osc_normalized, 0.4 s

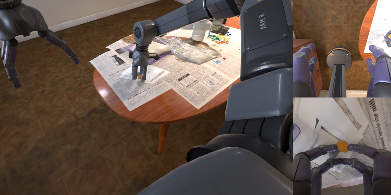R 654 -419 2, 9 12 -99, -82 57 0, 24, tips 22 -20 157, 22 23 157, -22 7 158, -22 -7 157. L 615 -48 279, 0 0 -100, 0 -100 0, 151, tips 22 88 176, 22 -88 176, -22 -88 176, -22 88 176. Camera 111 -49 592, 51 -41 -76, -62 -78 0

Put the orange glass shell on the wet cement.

[0.000, -0.002, 0.099, 0.000, 0.000, 0.000, 0.88, 0.000, 0.000, 0.000, 0.000, 0.000, 0.000, 0.000, 0.000, 0.000, 0.000, 0.000, 0.000, 0.000, 0.000, 0.000, 0.000, 0.000, 0.000, -1.00, 0.000, 0.000, 0.000, 0.000, 0.000, 0.000, 0.000, 0.000, 0.000, 0.000, 0.000, 0.000]
